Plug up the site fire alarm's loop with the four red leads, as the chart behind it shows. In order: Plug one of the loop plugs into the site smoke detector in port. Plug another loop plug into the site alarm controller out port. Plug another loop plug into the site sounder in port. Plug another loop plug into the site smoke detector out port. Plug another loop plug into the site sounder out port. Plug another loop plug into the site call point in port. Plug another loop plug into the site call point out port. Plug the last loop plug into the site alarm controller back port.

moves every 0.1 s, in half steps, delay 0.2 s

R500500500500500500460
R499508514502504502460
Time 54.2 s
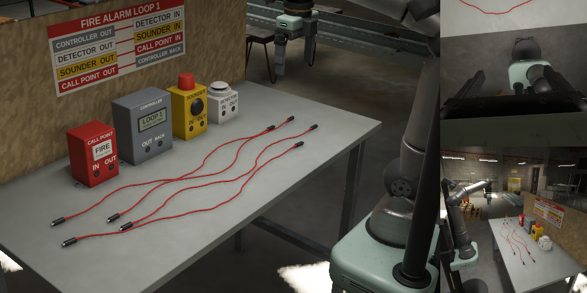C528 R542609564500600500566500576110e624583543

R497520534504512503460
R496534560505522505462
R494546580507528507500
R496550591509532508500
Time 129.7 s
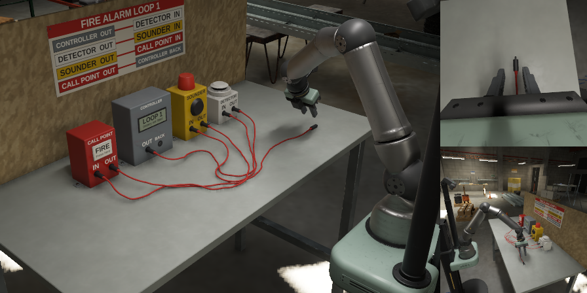C528 R579696687539582542574500433032e583600592

hold
hold
R503520505
R506540509
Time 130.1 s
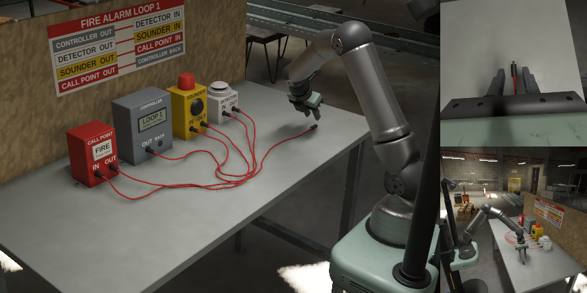C528 R581698688539582542573500431032e583600592

R506546509e489518522
R505538505500502500500e492516519
R502528502e491512513
R500518500e493508507
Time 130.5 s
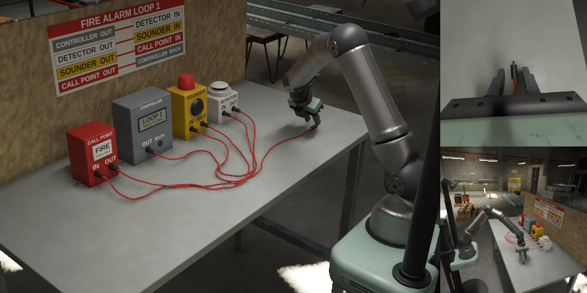C528 R582706689539582541573500431032e580604597

R500508500e498502502
R500502500
hold
R500500500500500500468
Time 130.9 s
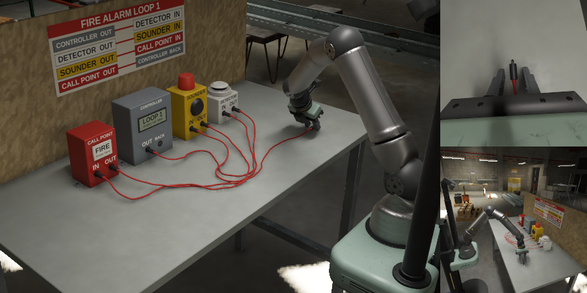C528 R582709690540582541572500431032e579605598

hold
hold
hold
hold
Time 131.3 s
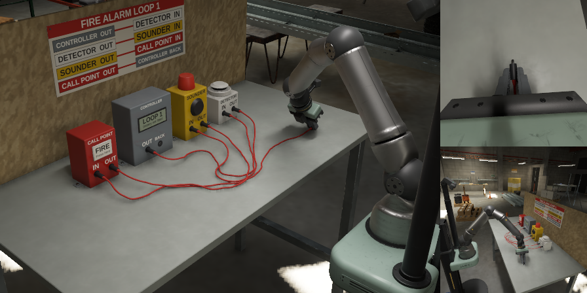C528 R582709690540582541572500431012e579605598

hold
R496476497500496500500
R489450496500490500500
R474428489500480500500
R459420481500472500500
R440428472500468500500
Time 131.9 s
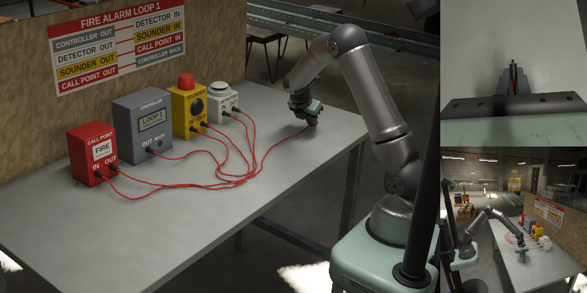C528 R580702689537582543576500435012e583600592

R424446464500466500500
R413466458500466500500
R408482453500468500500
R406494452500468500500
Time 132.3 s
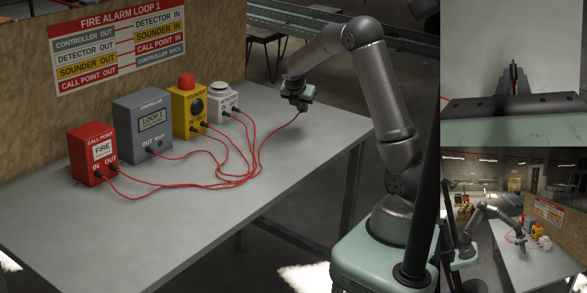C528 R565688682525582552590500456012e588594582

R404500452500466500500
R406502452500466500500
R404500450500468500500
R406500450500468500500
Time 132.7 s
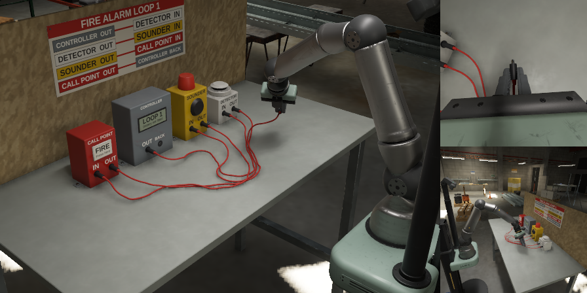C528 R544686672512582556598500480012e586592577

R406500450500466500500
R404502450500466502500
R404500450500466502500e487506502
R404500450500466500500
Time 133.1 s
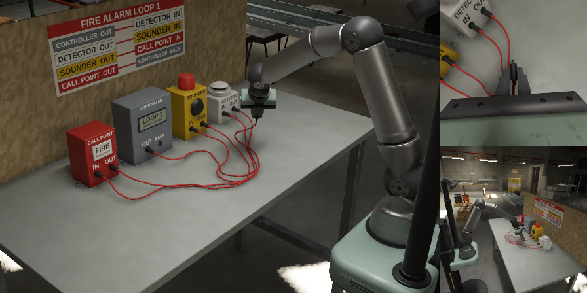C528 R521686660495582557600500508012e583593575

R406500450500468500500
R404500450500468500500
R406500450500466500500
R406500448500466502500
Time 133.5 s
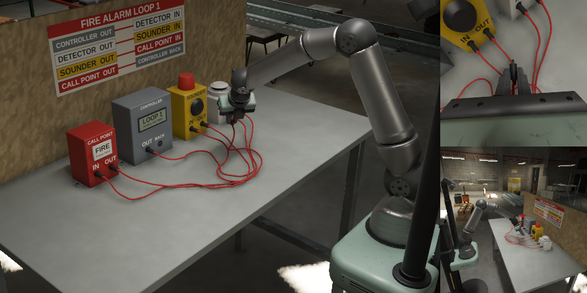C528 R499686649482582554594500533012e578595575

R404504448500466502500
R404510452500466500500
R407520457500468500500
R411538466500468502500
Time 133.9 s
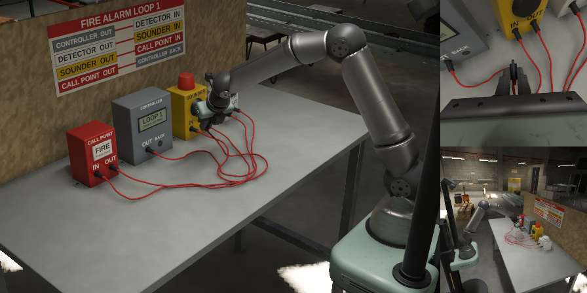C528 R481687639469582549585500553012e571599577

R421554476500468502500
R445556491500474500500
R469546502500484500500
R489526504500492502500
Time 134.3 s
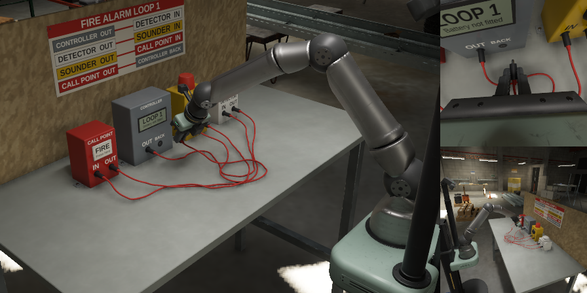C528 R461698632458582539568500573012e562608583

R498508502
hold
hold
R491500513
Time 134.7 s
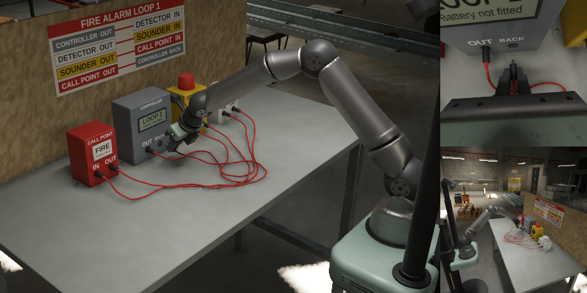C528 R459701633456582537565500576012e561610585

R482500521
R479502522
R483500515
R485498513
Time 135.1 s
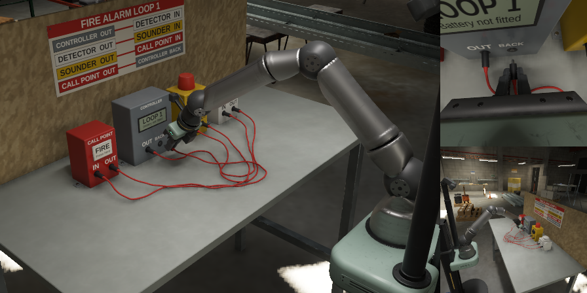C528 R457701636456582537565500576012e559613588

R487498512
R487500512
R485500513
R485500515
